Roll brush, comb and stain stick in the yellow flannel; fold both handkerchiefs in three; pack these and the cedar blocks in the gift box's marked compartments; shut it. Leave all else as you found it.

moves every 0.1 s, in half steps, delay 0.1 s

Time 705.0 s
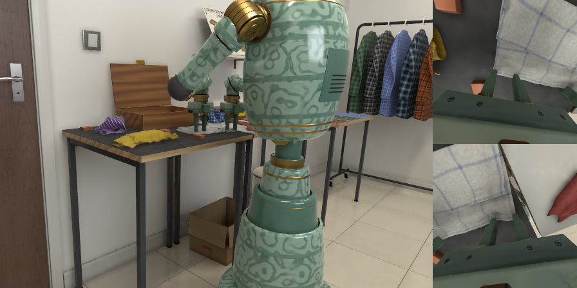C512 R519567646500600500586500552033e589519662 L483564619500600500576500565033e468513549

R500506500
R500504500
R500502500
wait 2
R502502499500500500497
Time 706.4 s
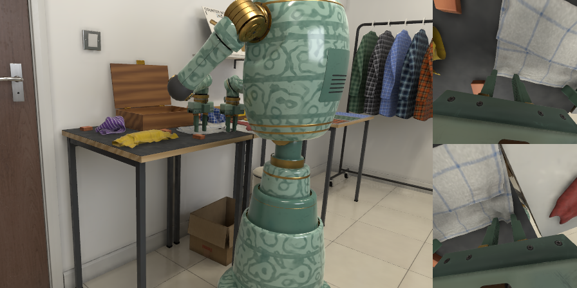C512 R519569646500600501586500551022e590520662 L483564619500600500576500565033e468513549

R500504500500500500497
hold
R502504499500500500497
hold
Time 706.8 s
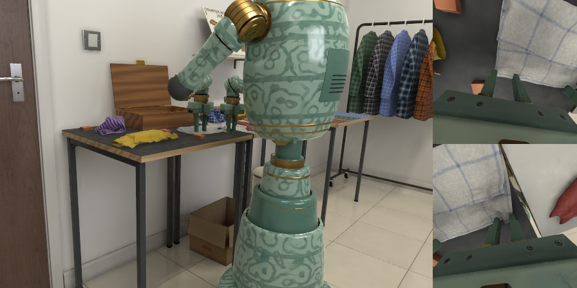C512 R519569646500600500586500551017e590520662 L483564619500600500576500565033e468513549

R502502499499500498497
hold
R500504500500500500497
hold
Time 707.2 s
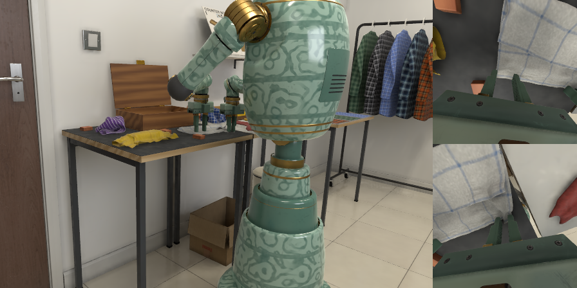C512 R519569646500600500586500551011e590519662 L483564619500600500576500565033e468513549

R502504499500500500497
hold
hold
R502502499
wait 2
R503504501
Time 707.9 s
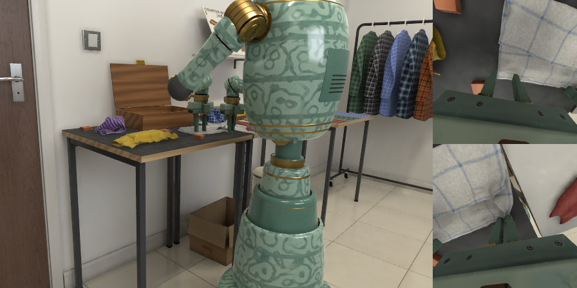C512 R519569646500600500586500551008e590520662 L483564619500600500576500565033e468513549

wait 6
R502504499500500500497
R502504499500500500504
R503504501499500498504
hold
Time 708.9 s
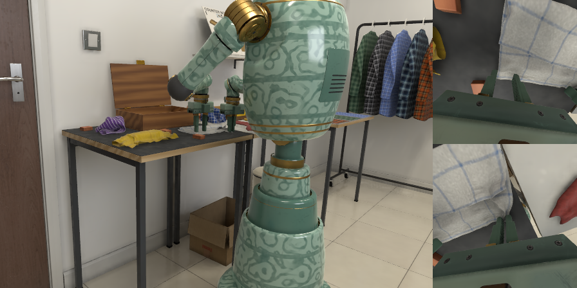C512 R519569646499600500586500552007e590520662 L483564619500600500576500565033e468513549

hold
hold
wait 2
R500500500497496502500 L506500498501496502500
R498496501493494507500 L514502496501492502500
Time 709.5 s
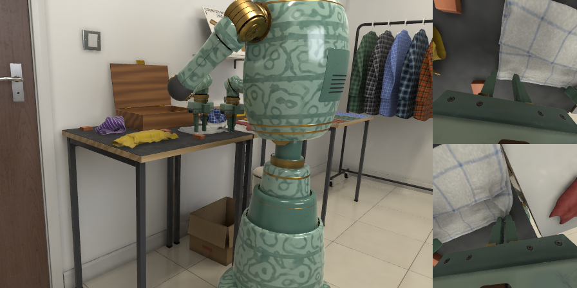C512 R519568646500600500585501552007e590519662 L483564619500600500576500565033e468513549

R498496501491494508500 L516504495500490500500
R497498499491492508504 L514504496500488500500
R496496498492490510500 L508508497
R498496497494492509500 L503512498
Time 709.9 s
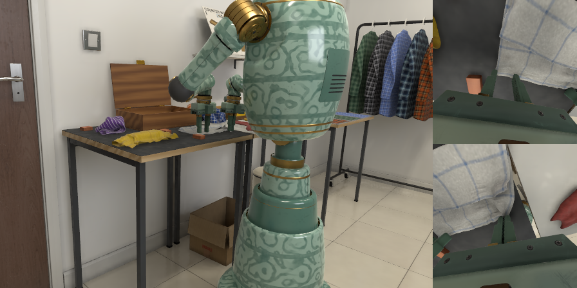C512 R518568647494600493582509557002e593519662 L486565618500600500571500571033e469514548

R500496496496496505500 L503508498
R499498498
L500500500
hold
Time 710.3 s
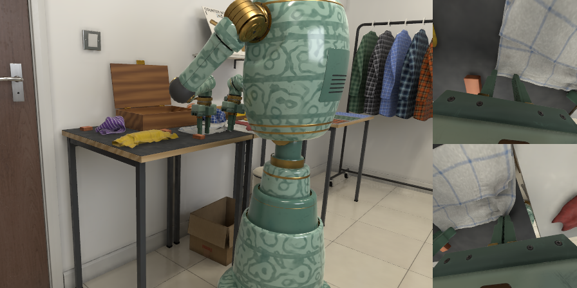C512 R518567646491599490580513559002e595519662 L486567618500600500571500571033e469515548

hold
L500502500
L502504499
L502504499
L500504500
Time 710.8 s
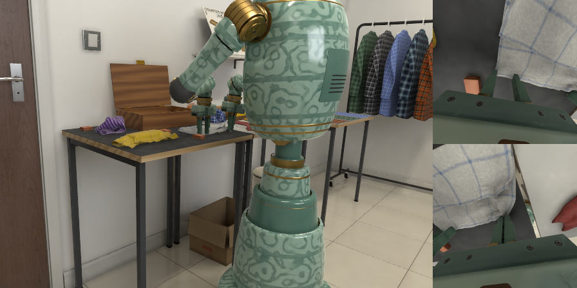C512 R518567646491599490580513558002e594519662 L486567618500600500571500571033e469515548

L500504500
L502504499
hold
hold
R497500495
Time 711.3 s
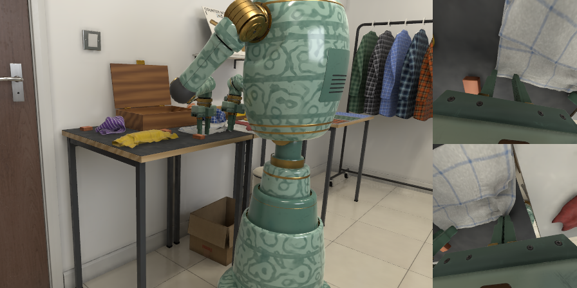C512 R518567646491599490580513558002e594519662 L486568618500600500571500571033e470515548

R494500490
R491500489
R492500491
hold
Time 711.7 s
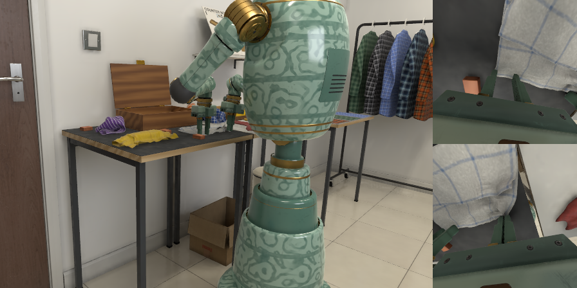C512 R517567644491599490580513558002e593520662 L486568618499600500571500571033e470515548

R499498498
hold
hold
L502504499499500498497
L502504499499500498508
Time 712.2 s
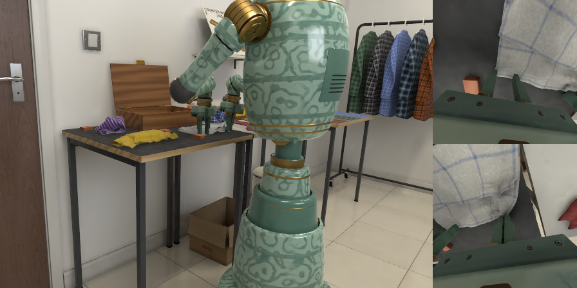C512 R516567644491599490580513558002e592520662 L486568618500600500571500571033e470515548

L500504500500500500497
hold
L501504497500500500497
hold
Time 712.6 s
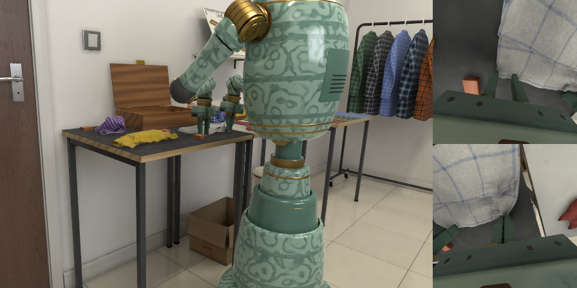C512 R516567644491599490580513558002e592520662 L486568619500600500571500571024e470515548

L501504497500500500497
hold
L501504497499500498497
hold
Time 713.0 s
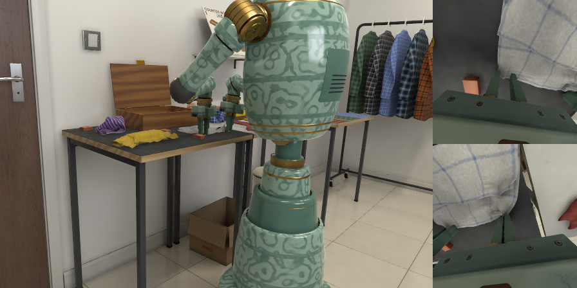C512 R516567644491599490580513558002e592520662 L486568618500600501571500571018e470515548

L500504500500500500497
hold
L501504497500500500497
hold
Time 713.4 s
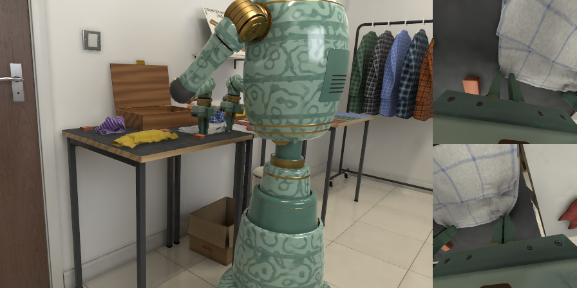C512 R516567644491599490580513558002e592520662 L486568618500600500571500571012e470515548

L502504499500498500497
hold
L500504500499500498497
hold
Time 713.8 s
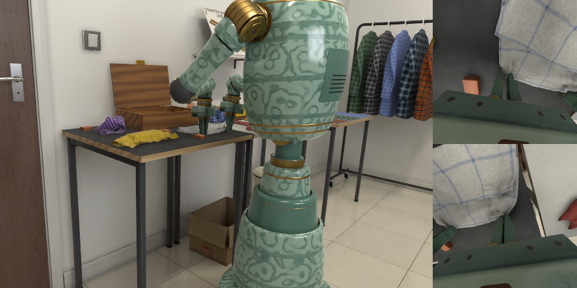C512 R516567644491599490580513558002e592520662 L486568618500600501570500571003e470515548

L501504497500500500497
L501504497
hold
L501504497498500501508
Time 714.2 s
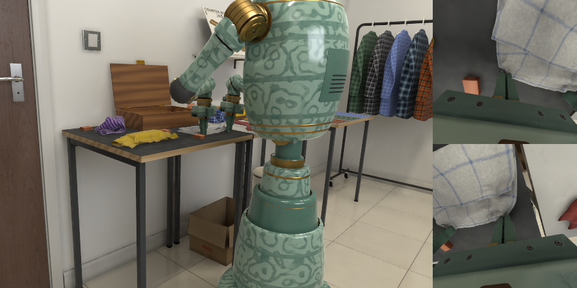C512 R516567644491599490580513558002e592520662 L486568618500600501571500571002e470515548

hold
hold
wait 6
L500504500499500498504
hold
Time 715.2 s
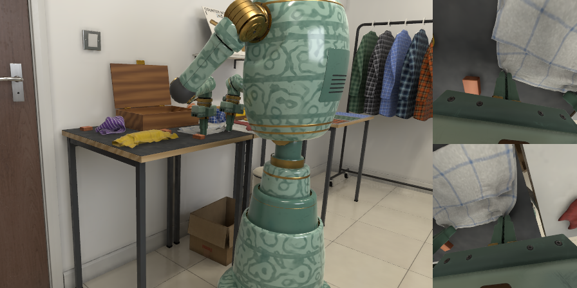C512 R516567644491599490580513558002e592520662 L486568618500600500571500571002e470515548

hold
hold
L501504497
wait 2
R498494501500500496500 L500496500
R498486504498498494500 L497486502498502497500
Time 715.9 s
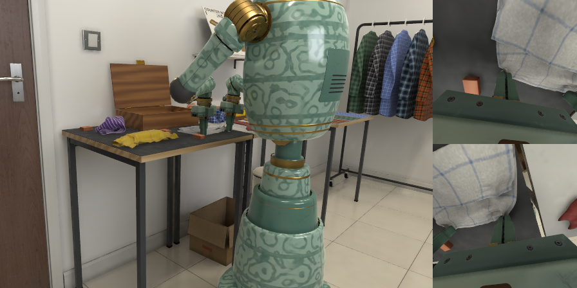C512 R516567644491599490580513558002e592520662 L486568618500600500570500571002e470515548

R494478506497498492500 L494474506497504495500
R492472510499498491500 L493466507495502496500
R490472514497498492500 L490464511495502496500
R488474515496500493500 L485468514494504494500
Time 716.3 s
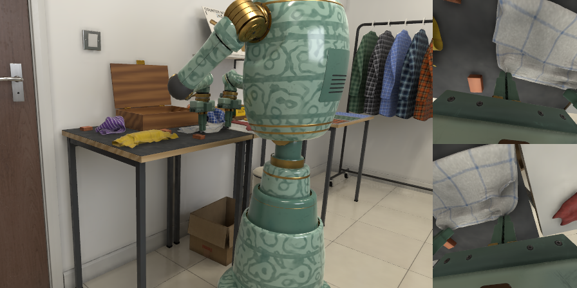C512 R514562646497599489580509560002e587517664 L485562620503600497572500570002e468512550

R486476518494500494500 L483472518494504494500
R484480520494498494500 L479472520497502495500
R482484521494498494500 L479478523497502495500
R481486522495498496500 L477484524497504495500
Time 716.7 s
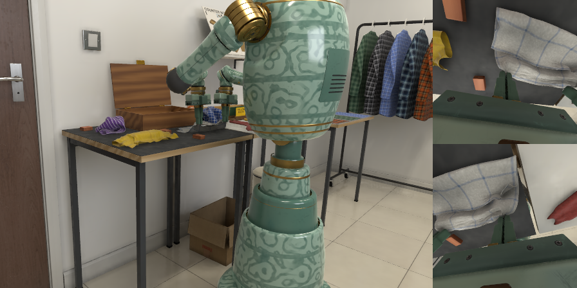C512 R511557650502599484580508560002e582513667 L481556624507600494573499568002e466507555

R482490523495500496500 L475488525497502495500
R482494523497500495500e473492498 L475490525497502495500
R480498524497498495500 L475496525495504496500
R480502524494498494500 L474502526496504498500
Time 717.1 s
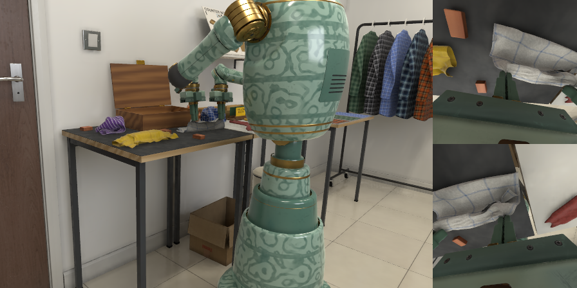C512 R507556655506598481580507560002e576510668 L475553630512599490575498566002e466503562

R480506524495500496500 L474506526497502495500
R482508523497500495500 L474508526497502495500
R482512521497498495500 L477514524498502497500
R484516520495498496500 L479520523498504497500
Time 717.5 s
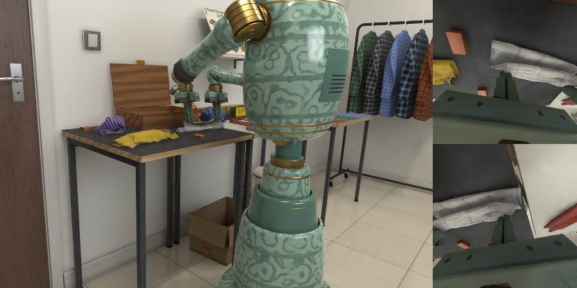C512 R502557660511597477580505560002e569508667 L470555635515598486576497565002e470499570

R486522518496500498500 L481526519498504497500
R489524516498500497500 L485528517499502498500
R492524510 L490528514499502498500
R493520507 L491524508500504500500
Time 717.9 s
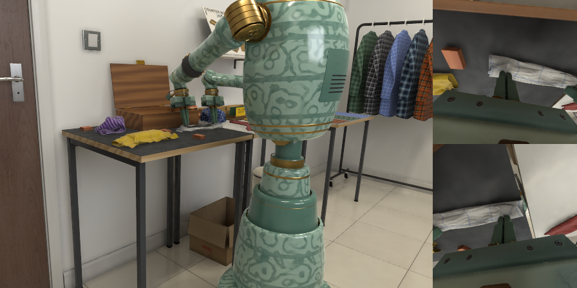C512 R499562664514595474579505561002e563507664 L466561639519597484577496563002e477494580

R496516505501498502500 L494520506e542468537
R498512501 L496514500e544462536
R500506500 L498506497501500502500e529472524
R500500500
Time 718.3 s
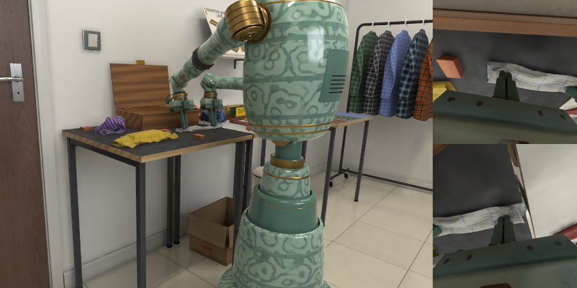C512 R499566665514596474579505562002e561507663 L465565640518597484578496562002e486486589

hold
hold
hold
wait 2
Le489512490
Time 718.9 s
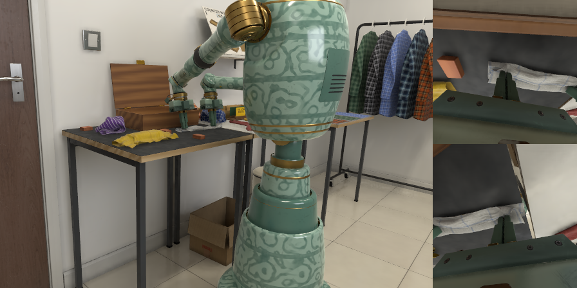C512 R498566665514596474579505562002e561507662 L465565640518597484578496562002e487484590

hold
L503500501e482520483
R504492495501500502500 L507494500502500499500e463542464
R507484493502500503500 L508484495503498501500
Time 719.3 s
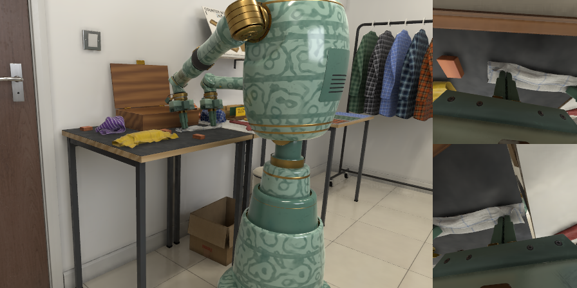C512 R498566665514596474579505562002e561507662 L465565640518597484578496562002e485487587

R511476488506500506500 L512470485507496503500
R514470484507502507500 L519464481508496505500
R516470480507500507500 L521464477508496505500
R519474478507500507500 L526470477508496505500
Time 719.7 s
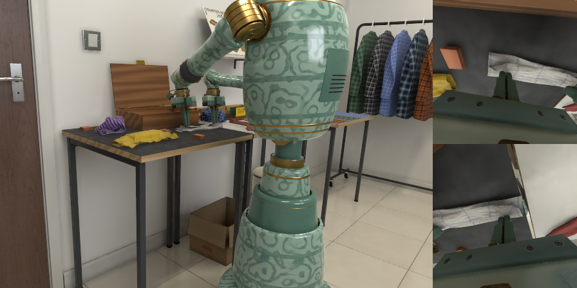C512 R500561663509597478579506561002e567508665 L467560638515598489577495564002e475500574

R523480476507500507500 L528478473509496506500
R525484475508500509500 L531484471507496507500
R525488475506498510500e538516500 L533490470507496507500
R526494474506498510500 L535496469507496507500
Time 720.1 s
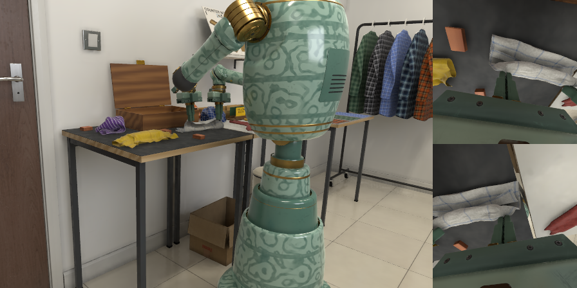C512 R505556658502599485578507562002e576510668 L473554632510599496575495566002e470506562

R526500474508498509500 L532504468506498506500
R526506474507496507500 L531512471506498506500
R523512473507496507500 L530518472507496507500
R523516473507496507500 L530520472505496508500
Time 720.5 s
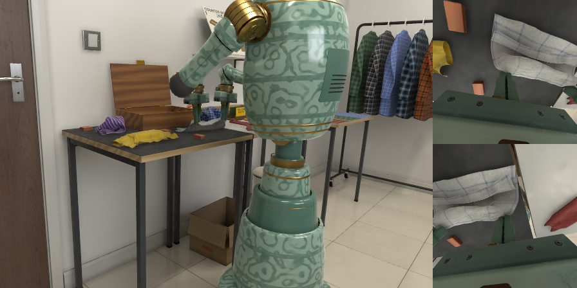C512 R511556652495599490576510564002e584513667 L480555626504600502574496567002e469511554

R525516475507496507500 L530518472504496507500
R525516475506496506500 L532516473505498504500e512524471
R527514476505498504500 L533514470
R528512473502498503500 L533510470501500502500
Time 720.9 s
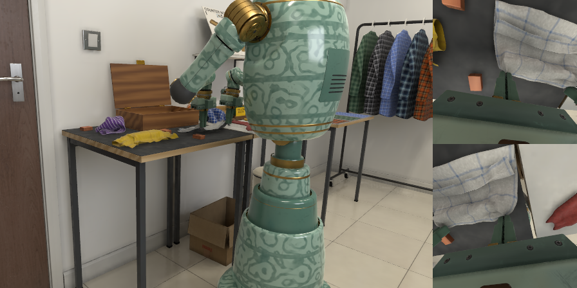C512 R516560647490599495574510567002e591517665 L487559620499600506572497569002e471516547

R528508473 L533508470e498506482
R529508475500500500500 L535508469e498504482
R529506475 L535506469500500500500
R531504474501500502500e526508488 L536504468
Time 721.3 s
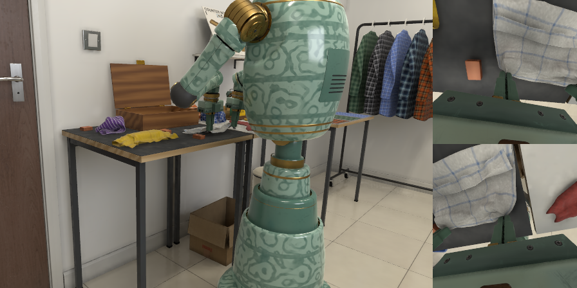C512 R522562641489599497573511567002e597519663 L494562613498600507572497569002e471519542

R532504473500496500500e524508490 L536504468499498498500
R531502474499494498500 L537502469499496498500
R531500474499494498500 L537500469496496498500
R531500474499494498500 L535500469496496498500
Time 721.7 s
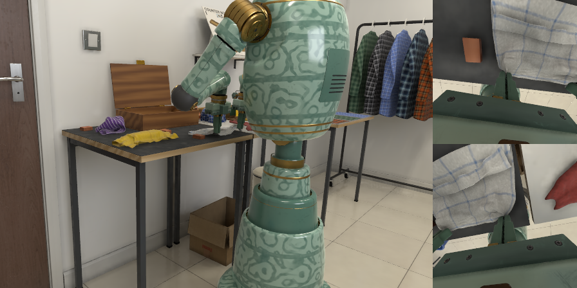C512 R529563636489599496572511569002e603520661 L502562606498600507571496570002e472521538

R528500477498496497500 L531500474499496498500
R523500481498496497500 L526500477499496498500
R516500485499496498500 L520498483
R512500490 L516498488
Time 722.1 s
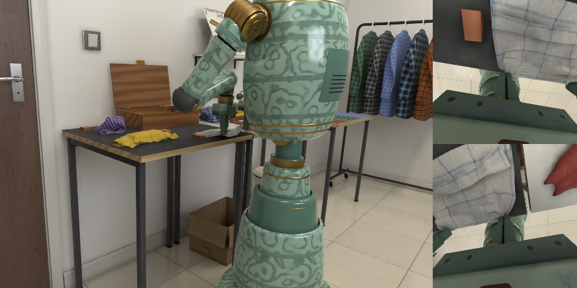C512 R535563631490599495569510571002e606520661 L509562600499600506569497573002e473522536

R508498495 L509500492499500498500
hold
hold
hold
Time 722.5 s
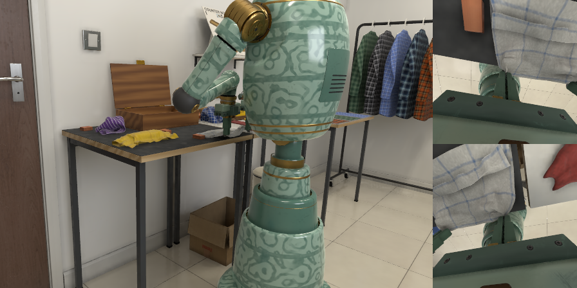C512 R537563629491599495569510572002e608520661 L511562598500600505568496573002e474522535

hold
R500506500 L498506501
R500514500 L498512501
R500516500 L498514501
